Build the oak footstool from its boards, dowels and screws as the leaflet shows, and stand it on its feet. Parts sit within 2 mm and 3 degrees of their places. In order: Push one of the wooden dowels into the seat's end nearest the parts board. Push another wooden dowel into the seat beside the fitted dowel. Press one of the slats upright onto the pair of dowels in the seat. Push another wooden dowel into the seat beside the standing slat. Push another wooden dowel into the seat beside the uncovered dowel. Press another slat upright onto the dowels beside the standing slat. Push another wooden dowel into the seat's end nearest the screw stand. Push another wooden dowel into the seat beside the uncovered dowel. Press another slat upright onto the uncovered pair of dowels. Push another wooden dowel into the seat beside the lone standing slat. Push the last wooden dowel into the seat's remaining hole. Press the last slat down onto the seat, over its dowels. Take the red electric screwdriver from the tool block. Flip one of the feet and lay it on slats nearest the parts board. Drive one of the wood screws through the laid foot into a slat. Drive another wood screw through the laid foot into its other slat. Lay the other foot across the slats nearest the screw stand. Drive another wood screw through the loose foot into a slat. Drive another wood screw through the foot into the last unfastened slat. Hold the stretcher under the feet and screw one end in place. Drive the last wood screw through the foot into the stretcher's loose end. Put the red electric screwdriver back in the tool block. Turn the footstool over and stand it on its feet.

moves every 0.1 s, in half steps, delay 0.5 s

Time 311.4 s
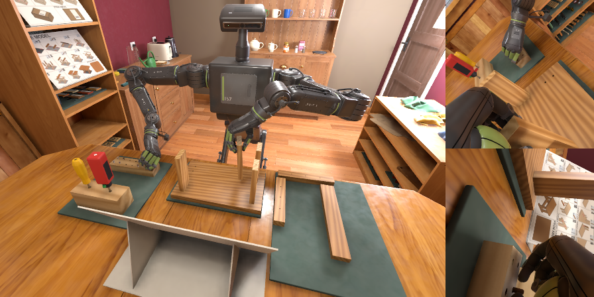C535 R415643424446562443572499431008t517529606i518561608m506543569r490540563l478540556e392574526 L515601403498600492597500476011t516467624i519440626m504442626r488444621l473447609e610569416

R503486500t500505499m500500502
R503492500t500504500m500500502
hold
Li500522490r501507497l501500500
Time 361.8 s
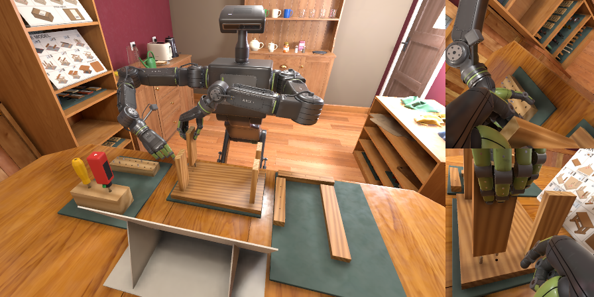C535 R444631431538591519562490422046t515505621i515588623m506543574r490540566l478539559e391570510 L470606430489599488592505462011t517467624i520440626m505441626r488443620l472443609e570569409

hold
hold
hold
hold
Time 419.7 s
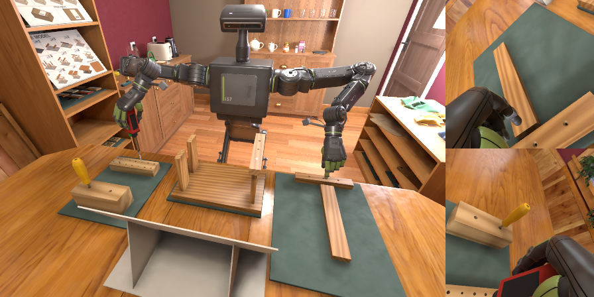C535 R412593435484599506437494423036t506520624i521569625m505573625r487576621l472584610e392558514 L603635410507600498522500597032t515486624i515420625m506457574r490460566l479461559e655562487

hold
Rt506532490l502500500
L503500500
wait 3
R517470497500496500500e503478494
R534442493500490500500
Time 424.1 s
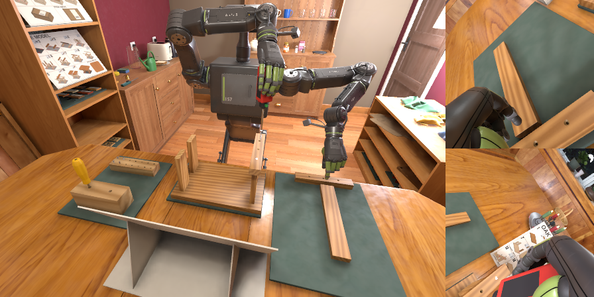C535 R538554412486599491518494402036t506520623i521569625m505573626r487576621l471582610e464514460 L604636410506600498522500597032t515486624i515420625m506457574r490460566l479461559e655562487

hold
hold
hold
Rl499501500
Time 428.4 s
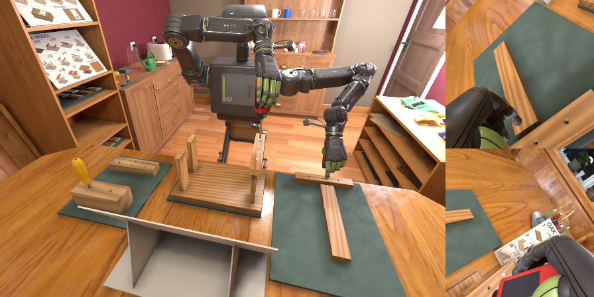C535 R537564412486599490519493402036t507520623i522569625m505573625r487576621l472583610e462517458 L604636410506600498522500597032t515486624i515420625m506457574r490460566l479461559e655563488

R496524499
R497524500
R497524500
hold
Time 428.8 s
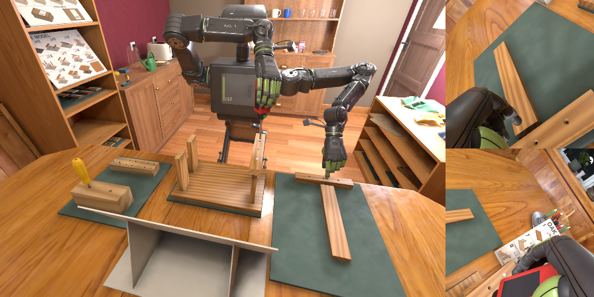C535 R537564412486598490519493402036t507520623i522569625m505573625r487576621l472583610e462517458 L604636410506600498522500597032t515486624i515420625m506457574r490460566l479461559e655563488

R494524500
R494524500
R496524499
R497526500
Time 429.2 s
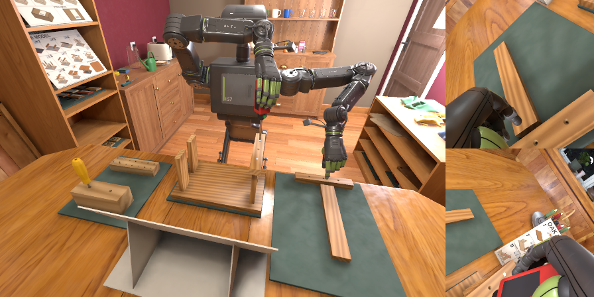C535 R537565412486598490520493402036t506520623i522569625m505573625r487576621l472583610e462517457 L604636410506600498522500597032t515486624i515420625m506457574r490460566l479461559e655563488

hold
hold
R494526500
hold
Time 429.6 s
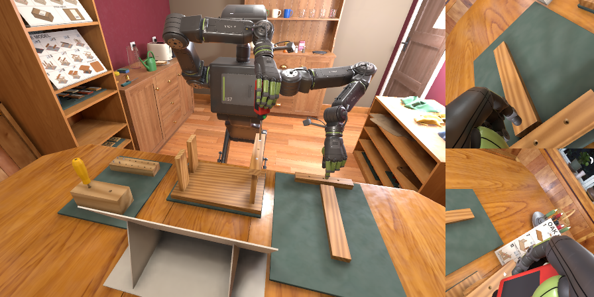C535 R537565412486599490520492402036t506520623i522569625m505573625r487576621l472583610e462517457 L604636410506600498522500597032t515486624i515420625m506457574r490460566l479461559e655563488

hold
R496526499
hold
hold
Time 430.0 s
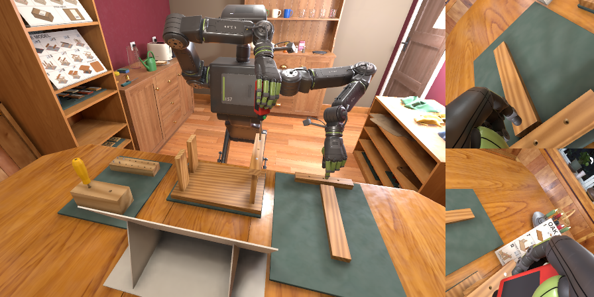C535 R537565412486598489520492402036t506520623i522569625m505573625r487576621l472584610e462517457 L604636410506600498522500597032t515486624i515420625m506457574r490460566l479461559e655563488

R494528500 L497500497
hold
hold
hold
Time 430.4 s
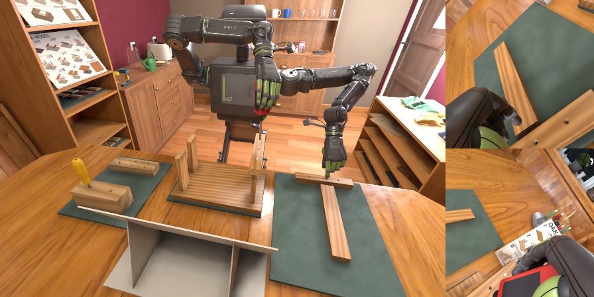C535 R537565412486598489520492402035t504520623i522568625m505573625r487577621l472584610e462518457 L604636410506600498522500597032t515486624i515420625m506457574r490460566l479461559e655563488

hold
R494526500
hold
R496528499
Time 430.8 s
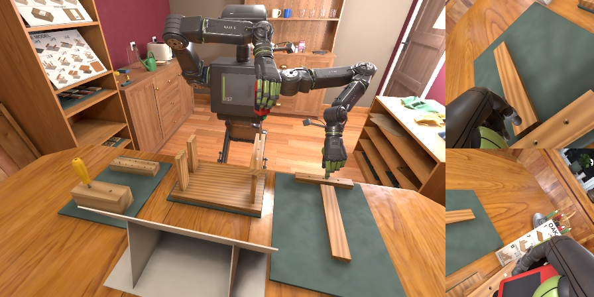C535 R537565412486598489521492403035t504520623i522568625m505573625r487577621l472584610e461518457 L604636410506600498522500597032t515486624i515420625m506457574r490460566l479461559e655563487

hold
hold
R496508499
R494488497
R496470496
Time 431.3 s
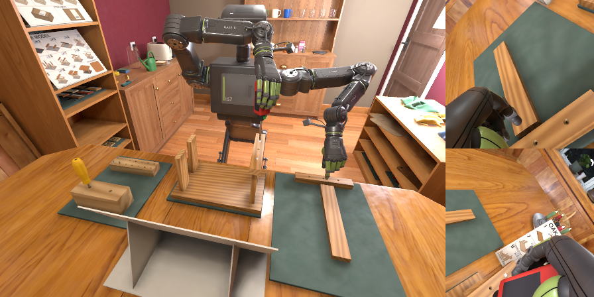C535 R537565412486598489521492402035t504520623i522568625m505573625r487577621l472584610e461518457 L604636410506600498522500597032t515486624i515420625m506457574r490460566l479461559e655563487

R499458499
R499468501t503531491i499483495
hold
Rt501531490r501498500
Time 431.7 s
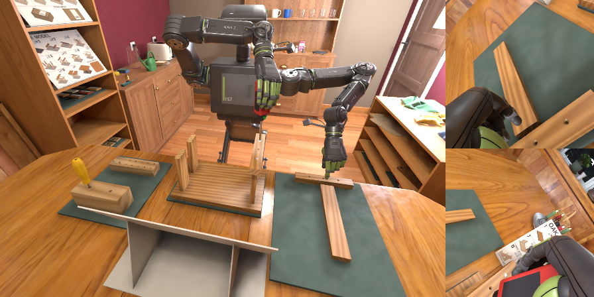C535 R537565412486599490520493402036t507520623i522569625m505573625r487576621l472583610e462518457 L604636410506600498522500597032t515486624i515420625m506457574r490460566l479461559e655563487

R499498501
Rt501531491l501500500
hold
R479496505500502500500t500531491e489492509 L499508504
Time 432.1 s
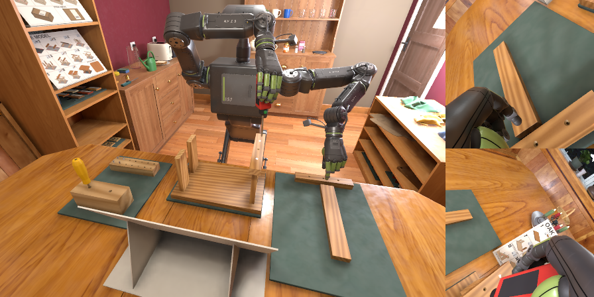C535 R537559412486599492519494402036t511520624i522570625m505572625r487574621l472583610e462516458 L604636410506600498522500597032t515486624i515420625m506457574r490460566l479461559e655563487

R449494510500508500500 L498526511
R420492515500516500500 L496536513499502499500
R402492517500520500500 L496532507
R393492518501520501500t500531490 L499522504
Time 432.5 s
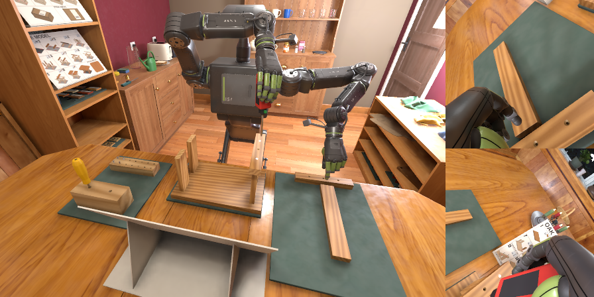C535 R537559412486599492519494402036t509520624i522570625m505572625r488575622l473584610e463516458 L604636410506600499522500597032t515486624i515420625m506457574r490460566l479461559e655563487

R393492518501520501500e428498536 L500512506
R395492519500520503500e431498542 L502506507
R396492520500520503500e432504540 L502502510
R393492520501520501500e432512543 L500504508i501501500
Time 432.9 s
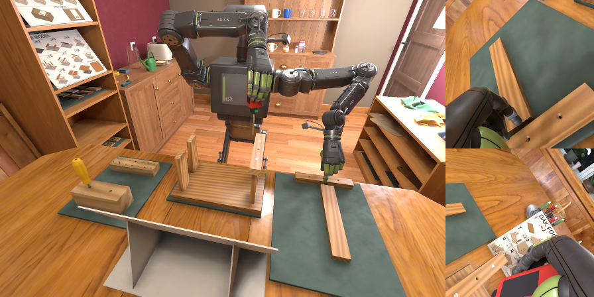C535 R524559414485599493511494401036t508520624i522570625m505572625r488575622l473584610e451515462 L604642412507600498523500597032t515486624i515420625m506457574r490460566l479461559e655563486

R392492519501520501500e436514545 L499508504i501502500
R393494518503522503500e438518546 L499508501
R396492518501520501500e443520546
R395492519500520503500e444524549
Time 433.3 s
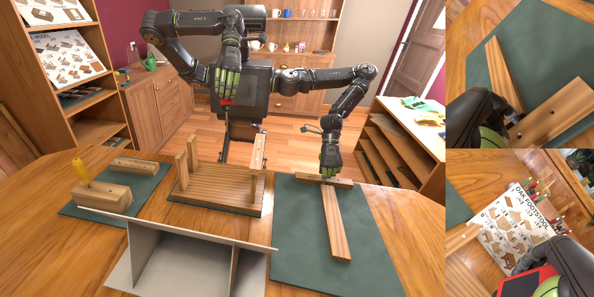C535 R501558418484599495495495400036t506520623i522569625m505572625r488576622l473584610e434516471 L604645412507600498523500597033t515486624i515420625m506457574r490460566l479461559e655563486

R395492519500520503500t501530491i499485496e448526550
R394500516501520501500e451532550
R396510515501520501500e451538547 Li499502500
R399522515500518503500e452544545
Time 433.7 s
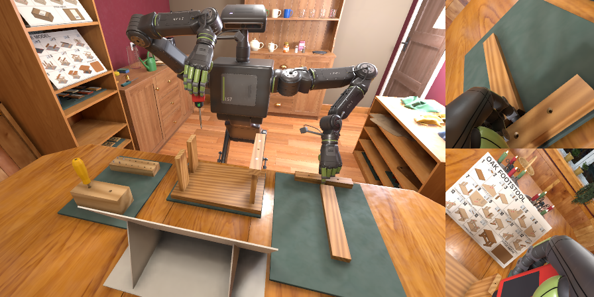C535 R478557422483599499480496402036t505520623i522569625m505572625r488576622l473584610e419520481 L604646413507600498523500597032t515486624i515420626m506457574r490460566l479461559e655564486

R401536512500516503500e455548545
R408546510500514500500
R408552510500512500500
R410554509500512500500 Li500500499
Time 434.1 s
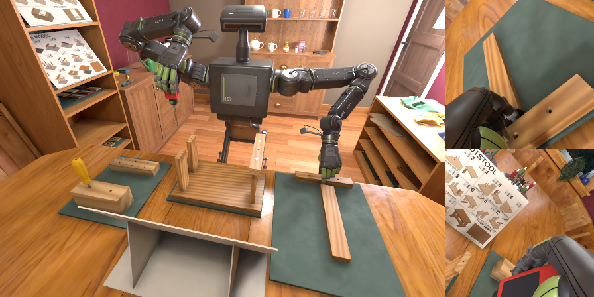C535 R455557425483598502465496406035t505520623i522569625m505572625r488576622l473584610e408528492 L604646413507600498523500597032t515486624i516421626m506457574r490460566l479461559e655564486

R410554509500514500500
R413552509499514501500
R413552509499512501500
R410552509499512501500e487546546 Li501499501
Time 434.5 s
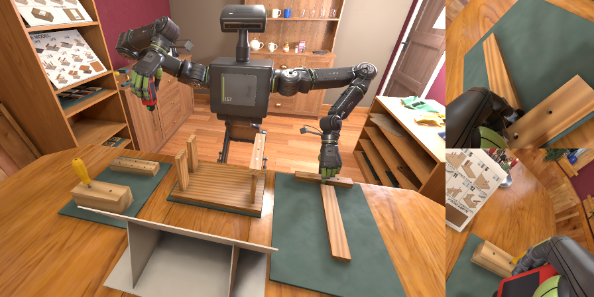C535 R433566428483598504454496411035t505520623i522569625m505572625r488576622l473584610e398540502 L604646413507600498523500597032t515486624i515422626m506457574r490460566l479461559e655564486

R410552509499514501500e490542546
R420552507499512501500e494538536 L500500500
R432558505500510500500e497534527
R451556503500506500500e498526523
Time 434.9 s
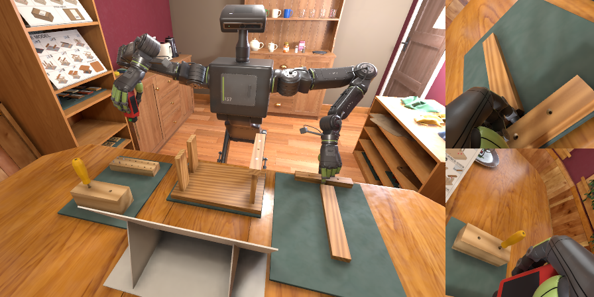C535 R413579430483598506446496416035t504520623i522569625m505572625r488576622l473584610e393553512 L604646413507600498523500597032t515486624i515421625m506457574r490460566l479461559e655564486

R473550502
R489536500t501531491l499500500
hold
R503498500
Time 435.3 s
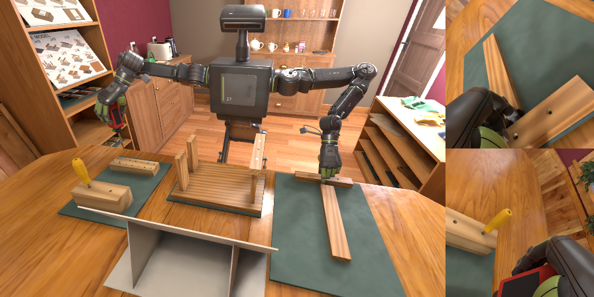C535 R394591432484598507439495421035t504520623i522569625m505572625r488576622l473584610e391561520 L604646413507600498523500597032t515486624i515420626m506457574r490460566l479461559e655564485

R503496500
hold
hold
R501496499
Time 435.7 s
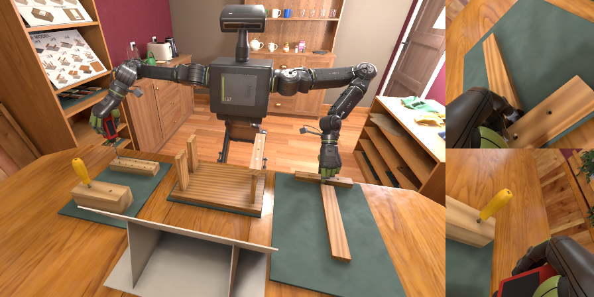C535 R388602433484598508437496422035t504520623i522568625m505572625r488576622l472584610e391564522 L604646413507600498523500597032t515486624i516420626m506457574r490460566l479461559e655564485

R503496497
hold
hold
hold
Lt500495500i500505500
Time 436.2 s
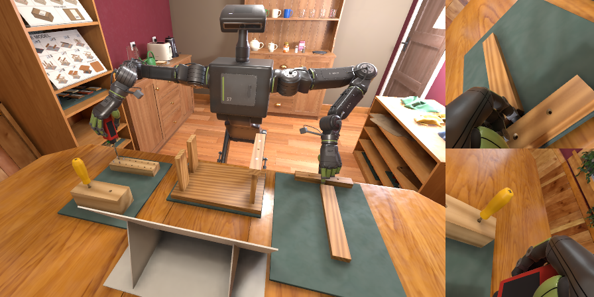C535 R389602433484598507437495422035t503520623i522568625m505572625r488576622l471584610e391564522 L604646413507600498523500597032t515486624i516420626m506457574r490460566l479461559e655564485

Rt504531491r500496499l501499500
Lt500495500i500505500
Lt500496500i500499500
R503496500 Lt500496500
Lt500496500
